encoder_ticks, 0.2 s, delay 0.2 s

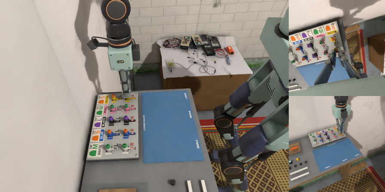R joints -13 46 4 92 -4 42 10, 551 145 51, 0 -1 -100, 15 -99 1, 10. Torso joints 408. Base. Camera 416 611 514, 11 -69 -72, -99 -13 -4
1897,2568,2089,3098,1997,2527,2165,10,408,0,0,2048

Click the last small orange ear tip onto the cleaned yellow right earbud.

1897,2585,2088,3093,1996,2517,2165,6,407,0,0,2048
